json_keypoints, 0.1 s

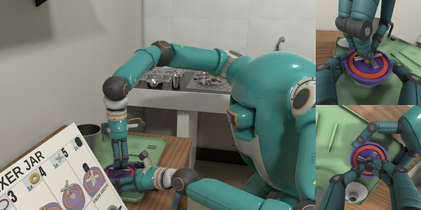R 581 48 73, 1 0 -100, -8 100 0, 12, tips 0 -15 145, 12 17 146, -12 12 146. L 573 57 37, 61 -75 -26, -76 -64 7, 96, tips 0 58 146, 12 -56 147, -12 -54 147. Base. Camera 669 868 533, -24 -92 -32, -97 25 0
{"right": {"points": [580.5, 47.5, 193.0, 582.7, 31.7, 73.0, 580.0, 64.1, 73.0], "thumb": [0.0, -14.8, 144.6], "index": [11.5, 17.3, 146.1], "middle": [-11.5, 12.3, 145.8]}, "left": {"points": [500.3, 147.2, 68.4, 529.5, 20.0, 41.5, 617.5, 94.4, 33.5], "thumb": [0.0, 57.9, 145.8], "index": [11.5, -55.7, 146.9], "middle": [-11.5, -53.8, 147.4]}, "base": [0.0, 0.0, 0.000]}

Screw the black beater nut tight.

{"right": {"points": [579.9, 46.5, 193.5, 577.6, 37.3, 73.5, 582.7, 56.6, 73.6], "thumb": [0.0, 3.9, 135.7], "index": [11.5, 1.7, 140.1], "middle": [-11.5, -0.2, 140.5]}, "left": {"points": [500.3, 147.6, 67.6, 535.2, 25.3, 40.0, 611.8, 90.2, 32.8], "thumb": [0.0, 31.9, 146.0], "index": [11.5, -34.7, 146.9], "middle": [-11.5, -33.4, 147.2]}}
